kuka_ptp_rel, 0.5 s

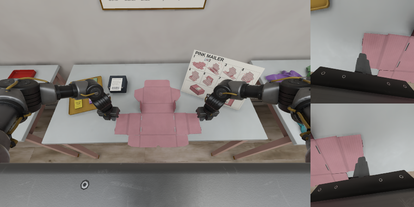R joints 63 35 -107 83 -53 -16 130, 468 -289 61, 0 3 -100, 9 -100 -3, 0. L joints 62 32 -104 82 -56 -18 131, 470 258 60, 0 -3 -100, -10 -99 3, 0. Torso joints 930. Base. Head 0 59. Camera 117 0 830, 52 0 -86, 0 -100 0

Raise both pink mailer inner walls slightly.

R: PTP_REL {A1 -1.98, A2 -0.78, A3 -0.95, A4 -3.90, A5 2.61, A6 0.58, A7 -2.82}
R: GRIP(1.2)
L: PTP_REL {A1 -1.90, A2 -0.72, A3 -0.96, A4 -3.78, A5 2.68, A6 0.43, A7 -2.89}
L: GRIP(0.4)
